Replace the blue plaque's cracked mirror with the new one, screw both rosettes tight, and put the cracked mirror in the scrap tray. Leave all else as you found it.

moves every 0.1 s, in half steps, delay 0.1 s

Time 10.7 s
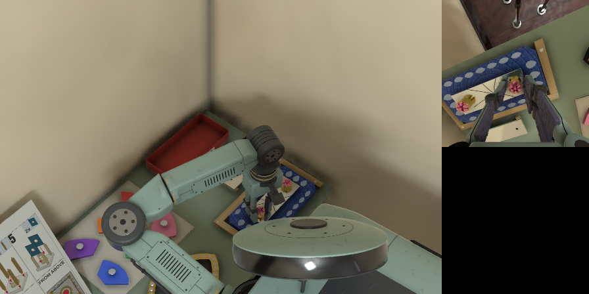C549 R529875522500600500407500463035e452829476

R500500500500616500500e501496498
R500500500500618500500e500500500
R500498500500608500482
R500500500500568500500
R500502500500512500500
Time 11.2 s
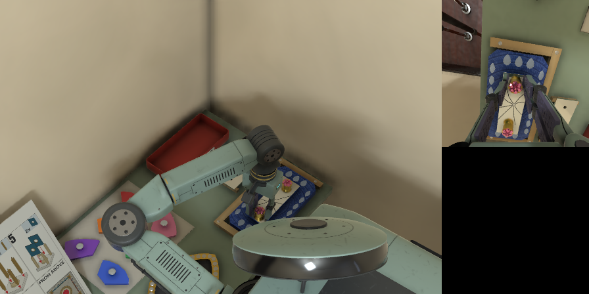C549 R529875522501600500418500557032e452830477

R500500500500454500500
R500500500500408500500
R500500500500388500500
R500500500500384500500
R501500498500384500500e509444479
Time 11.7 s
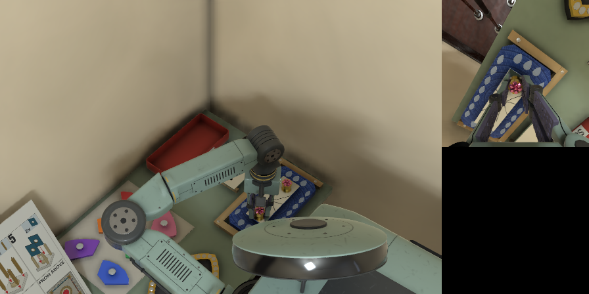C549 R529875522500600500400500501025e452826475

R501500498500382500500e506464487
R501500498500384500500e503484495
R500500500500382500500e501504503
R500500500500382500500e502500501
R500500500500382500500e500502500
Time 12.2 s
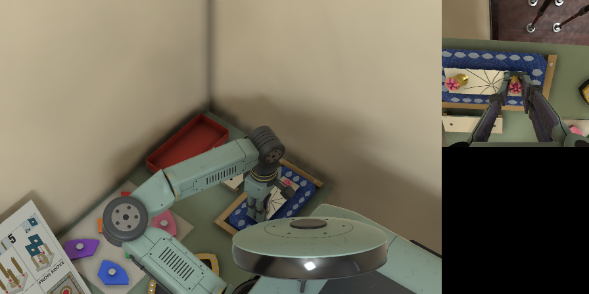C549 R529875522500600500449500414025e453819472

R500500500500382500500e501496498
R500500500500384500500e500500500
R500500500500384500500e500498500
R501500503500384500500e498510506
R501500503501384498500e500500500
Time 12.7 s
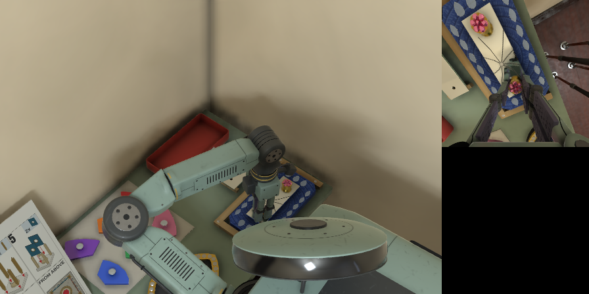C549 R529875522500600500549500413025e454819472

R500500500501384498500e497504498
R500500500500384500500e499496497
R500500500500382500500e499504502
R500500500500382500500e501494498
R500498500500382500500e499504502
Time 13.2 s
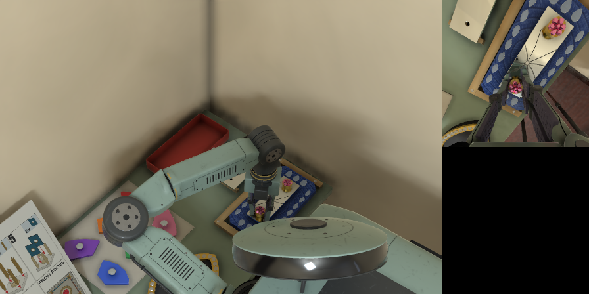C549 R529875522500600500600500498025e454819473

R500500500500384500500e499496497
R500500500500384500500e499504502
R500500500500382500500e501492496
R500500500500384500500e500502500
R500500500500384500500e501492496
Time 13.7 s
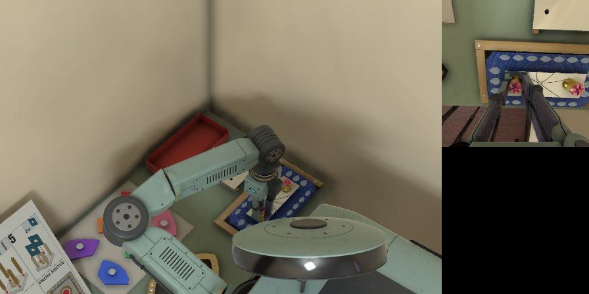C549 R529875522500600500552500585025e454818472

R500498500500392500500
R500500500500428500500
R500500500500472500500
hold
hold
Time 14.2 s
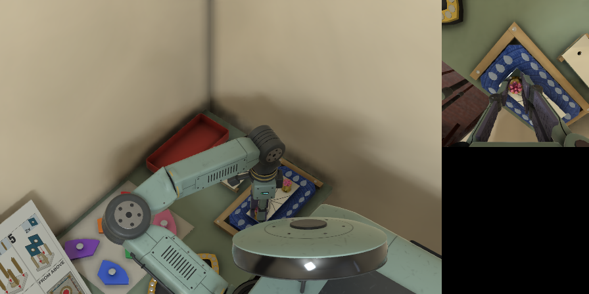C549 R529875522500600500492500600025e455814471

R500500500500504500510
R500500500500516500500
R500500500500552500500e492530512
R500500500500590500500
R500500500500612500500
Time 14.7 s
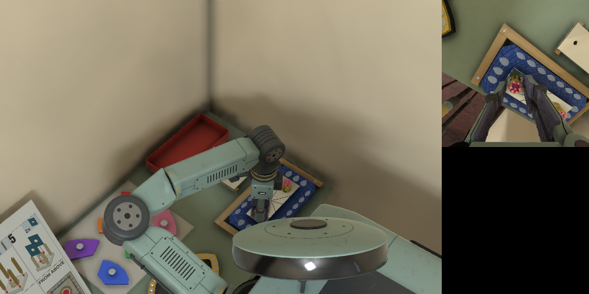C549 R529875522500600500517500599035e454817472

R500500500500618500500
R500500500500616500500e495550518
R500500500500618500500
R500500500500616500500e499512504
R500500500500618500500
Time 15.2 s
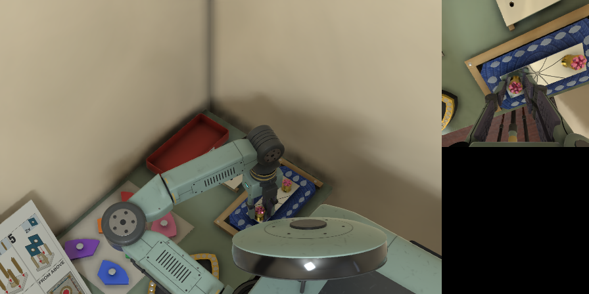C549 R529875522500600500593500536035e452829476

R500500500502618501500e503492499
R502502501500616500500e501502503
R500500500500618500500e501494498
R500500500500616500500e500502500
R497500501500618500500e501490496
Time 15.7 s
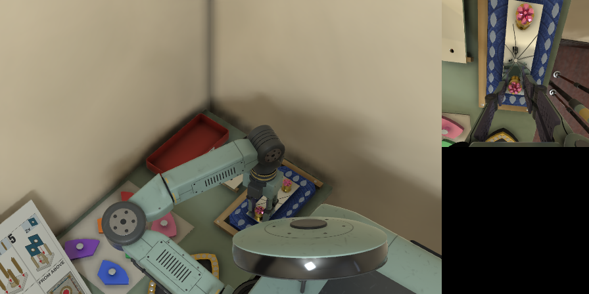C549 R529875522500600500578500437035e452829476

R500500500500616500500e502498501
R500500500500614500500e501506503
R500500500500618500500e500500500
R500500500500618500500
R500500500500616500500e499494497
